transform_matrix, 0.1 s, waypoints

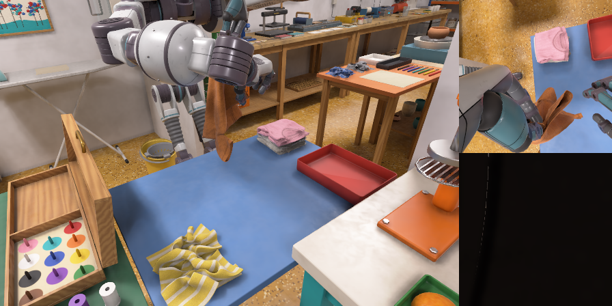R 779 -142 311, -48 25 -84, -14 93 35, 47, tips 21 24 153, 30 92 155, 6 92 155. L 666 -148 437, 21 -57 -79, 41 -69 60, 0, tips 21 -52 151, 27 -68 153, 6 -66 153. Base. Camera 1412 -621 585, -73 46 -51, 55 83 -5
right matrix: -0.868 -0.141 -0.477 0.779 -0.287 0.926 0.248 -0.142 0.406 0.351 -0.844 0.311; gripper: 0.047; thumb: 0.021 0.024 0.153; index: 0.030 0.092 0.155; middle: 0.006 0.092 0.155
left matrix: 0.888 0.409 0.211 0.666 0.451 -0.687 -0.569 -0.148 -0.088 0.601 -0.795 0.437; gripper: 0.000; thumb: 0.021 -0.052 0.151; index: 0.027 -0.068 0.153; middle: 0.006 -0.066 0.153
base: 0.000 0.000 0.000

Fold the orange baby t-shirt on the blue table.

right matrix: -0.828 -0.176 -0.533 0.763 -0.323 0.926 0.196 -0.110 0.459 0.334 -0.823 0.312; gripper: 0.048; thumb: 0.021 0.025 0.153; index: 0.030 0.091 0.155
left matrix: 0.882 0.418 0.218 0.665 0.463 -0.681 -0.567 -0.148 -0.089 0.601 -0.794 0.436; thumb: 0.025 -0.080 0.138; index: 0.029 -0.049 0.144; middle: 0.006 -0.057 0.148
